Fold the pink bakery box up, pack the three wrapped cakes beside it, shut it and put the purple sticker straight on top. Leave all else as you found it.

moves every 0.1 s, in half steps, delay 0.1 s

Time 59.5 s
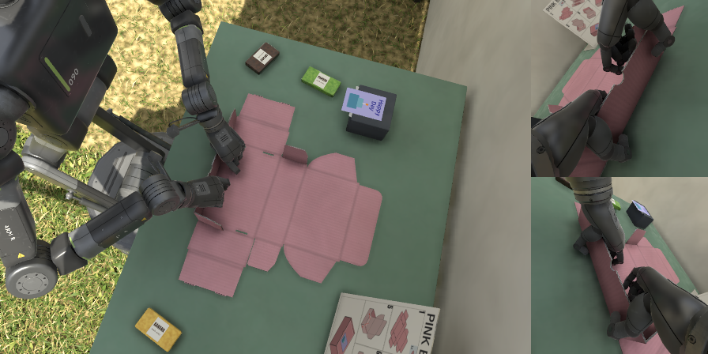C571 R474782331500600500591500541030t516516607i516577608m506544574r490540566l479539560e387737278 L484790360501600499437502578029t516484607i516422608m506456574r490460566l479461560e453741457

R504534499 L497508505
R504526499 L495490505
R504520499 L493470505e513492504
R502512498 L492450503i500501500
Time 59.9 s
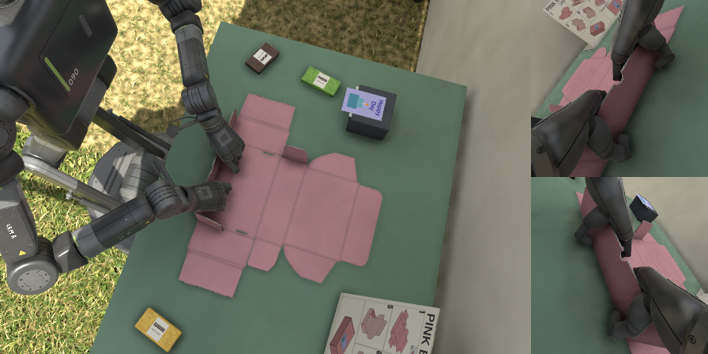C571 R475790331500600500591500541029t516516607i516577607m506544574r490540566l479539560e386738280 L483789360501600500437500578030t516484607i516421610m506456574r490460566l479461560e453741457

R500510498t499500500 L488440504i500502498
L484440504i500502497
Ri499503503 L484442504
L488442504i500500499
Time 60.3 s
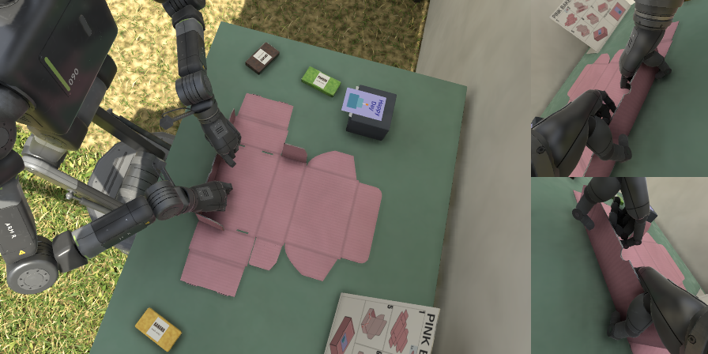C571 R475790331501600500591499541029t516516607i517576606m506544574r490540566l479539560e386738280 L481778361500600501437500578029t516484607i516423608m506456575r490460566l479461560e456740457

Rt500501500 L493444511500502500500
Ri499504504 L512462545500512500500
L536488584500522502500
L547510602500526502500
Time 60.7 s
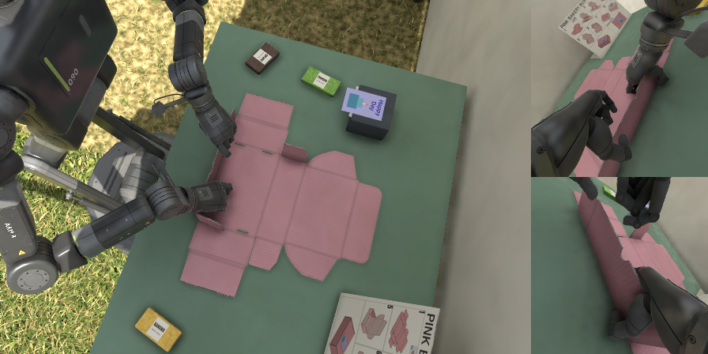C571 R475790331501600501591498541028t516517607i516576606m506544574r490540566l479539560e386738281 L479767365501600501440500580029t516484607i516423607m506456574r490460566l479461560e458737461

Ri499505504 L544520595500526500500
Rt500499500 L528516557500516500500
L513506520
Ri498506504
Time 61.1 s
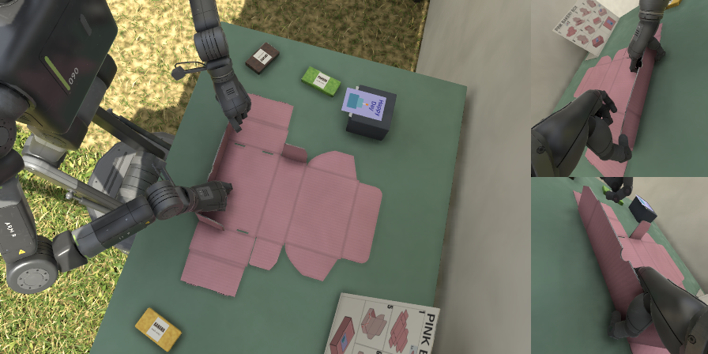C571 R475790331502600500591498541028t516517607i516576607m506544574r490540566l479539560e386738280 L487770384500600501454500589029t516484607i516423607m506456574r490460566l479461560e460723481

hold
Ri498506504 L502502498
L498518500498498500500
Ri498507504 L496534501e490506501
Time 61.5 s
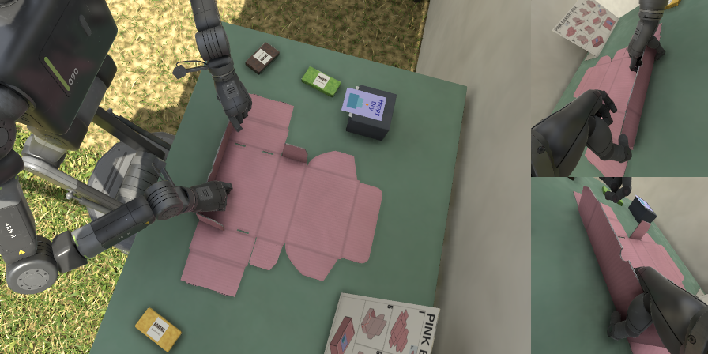C571 R475790331502600501591498541029t516516607i516576607m506544574r490540566l479539560e386738280 L488770384500600501454500589029t516484607i516423607m506456574r490460566l479461560e460723481

L496540501500498502500e492506499
L504536497500500502500
Ri499507503 L527520492500508500500
L546504485500518500500
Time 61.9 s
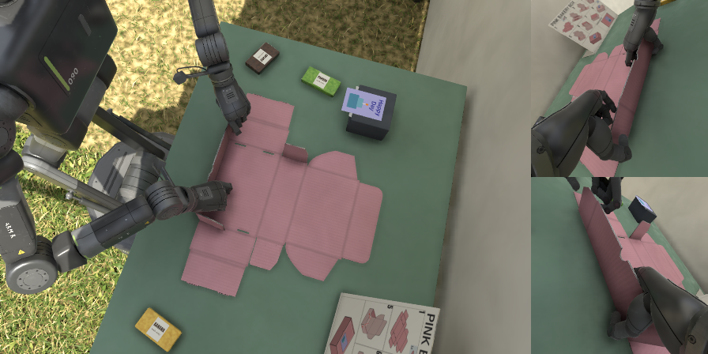C571 R475790331502600501591498541029t516516607i516577608m506544574r490540566l479539560e386738280 L487777384500600500453500588029t516484607i516423607m506456574r490460566l479461560e458724481

Rt501500500 L549496477500526500500
L542494468500532500500
L533496461500534500500
Ri499505503 L526496456498534500500
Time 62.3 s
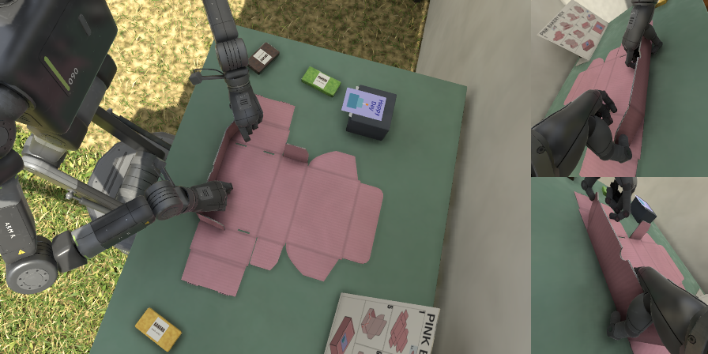C571 R475790331502600501591498541030t516516607i516578608m506544574r490540566l479539560e386738280 L496778380500600500470500595030t516484607i516423607m506456574r490460566l479461560e466722476

Rt499500500 L515496451498534500500
L505496449500534500500
Ri499504503 L494498446500536500500
L487498447500534500500
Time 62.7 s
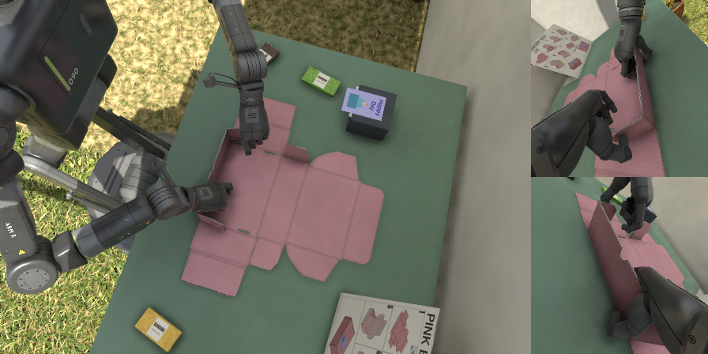C571 R476790331502600501591498541030t516516607i516579608m506544574r490540566l479539560e386738280 L499777370500600500495500600030t516484607i516423607m506456574r490460566l479461560e475721466

L477498453500534500500t499499499
Ri499503503 L470500456500534500500
L462500461500526500500
L459500469500518500500
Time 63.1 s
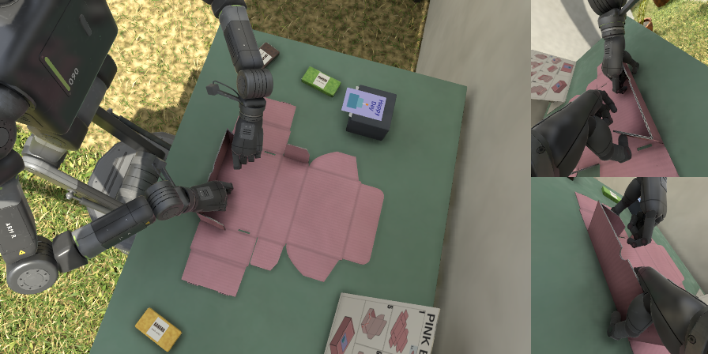C571 R476790331502600501591498541030t516516607i516579608m506544574r490540566l479539560e386738280 L495777359500600500520500598029t515483607i516423607m506456574r490460566l479461560e479722456

Ri499502503 L460500477500510500500t501500500
Rt500501500 L464502485
L468502490
L477500497
